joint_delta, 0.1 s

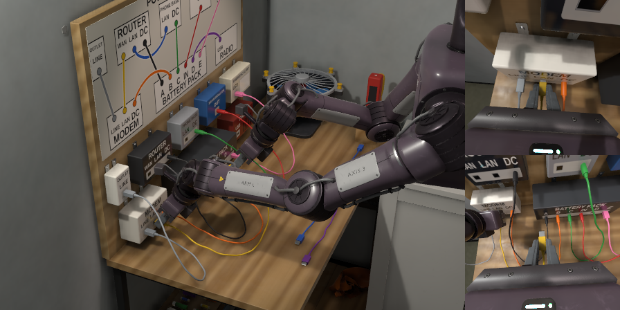R joints 26 17 -28 100 -62 -82 100, 570 -110 175, 57 -8 -82, -15 -99 -1, 14. L joints 52 1 -49 37 -23 -42 57, 732 32 63, 56 -8 -82, -15 -99 0, 14. Torso joints 811. Base. Camera 151 1329 1085, 25 -83 -50, -96 -28 -1

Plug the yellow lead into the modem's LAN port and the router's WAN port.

R503501498496502503499486 L517483500457514524488486 B500500500
